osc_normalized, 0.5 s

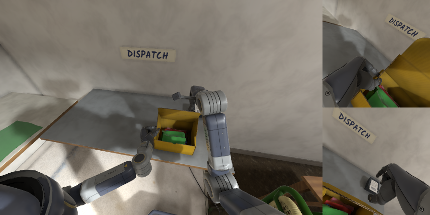R 581 -50 319, 37 9 -92, 93 0 37, 38, tips 15 10 124, 15 84 125, 7 43 74, -10 41 66, -22 40 59. L 511 113 156, 78 -49 -38, -53 -85 0, 0, tips 17 -36 125, 18 -54 126, 7 -45 63, -10 -43 56, -22 -42 51. Base. Head 10 42. Camera 115 16 687, 73 13 -67, 17 -98 0

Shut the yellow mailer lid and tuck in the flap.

[-0.106, -0.001, -0.026, -0.006, 0.027, -0.001, 0.19, 0.000, 0.000, 0.000, 0.000, 0.000, 0.000, 0.000, 0.000, 0.000, 0.000, 0.000, 0.000, 0.000, 0.000, 0.000, 0.000, 0.000, 0.000, 0.000, 0.000, 0.000, 1.00, -0.008, 0.005, -0.002, 0.000, 0.000, 0.000, 0.000, 0.000, 0.000, 0.000, 0.000, 0.000, 0.000, 0.000, 0.000, 0.000, 0.000, 0.000, 0.000, 0.000]
